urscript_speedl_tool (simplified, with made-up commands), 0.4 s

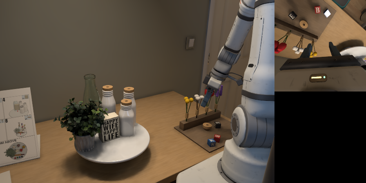R 301 395 882, -28 95 13, -43 -1 -90, 60. Base. Camera 591, 0 37 93, 100 0 0

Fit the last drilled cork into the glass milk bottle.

speedl(in_tool([0.119, -0.150, 0.119, 0.04, -0.06, 0.10]), a=5)
rq_move(116)
set_base([0.000, 0.000, 0.000])
